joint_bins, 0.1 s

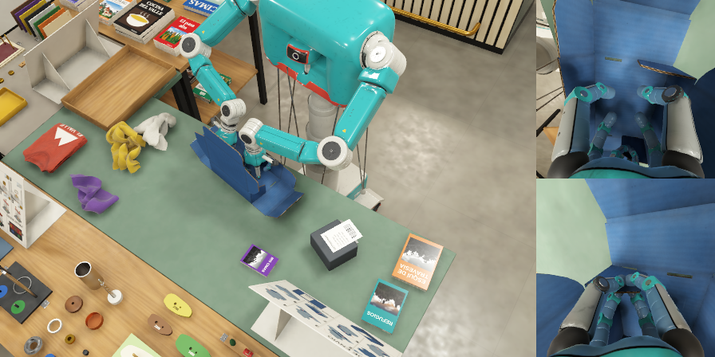R joints 53 32 -82 101 30 -77 -42, 443 -121 48, 44 -4 -90, -57 76 -31, 0, tips 0 -6 123, 7 0 122, 0 8 123, -8 0 123. L joints 57 21 -70 89 59 -87 -50, 406 51 81, 2 -1 -100, 58 81 0, 44, tips 0 30 122, 28 0 121, 0 -27 121, -28 0 121. Torso joints 544. Base. Camera 994 894 1501, -34 -46 -82, -72 69 -8

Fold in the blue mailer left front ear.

128 128 128 128 128 128 128 0 128 128 128 128 128 128 128 128 128 128 128 128 125 131 132 134 128 125 143 73 128 127 128 127 128 128 128 128 128 129 128 128 128 128 128 128
